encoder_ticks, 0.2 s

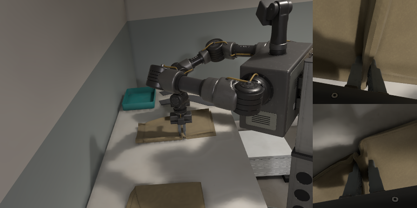R joints 90 5 -115 64 -68 10 27, 606 -105 16, 0 0 -100, -83 -56 0, 13. L joints 96 4 -121 93 -59 4 -57, 496 57 16, 0 -1 -100, -83 -56 0, 11. Torso joints 708. Base. Camera -290 1180 867, 58 -69 -43, -80 -59 -11
3073,2102,744,2774,1278,2167,2354,13,3139,2091,677,3110,1373,2097,1398,11,708,0,0,2048

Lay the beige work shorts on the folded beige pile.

3080,2105,749,2783,1270,2169,2359,7,3147,2094,682,3118,1367,2104,1402,6,707,0,0,2048
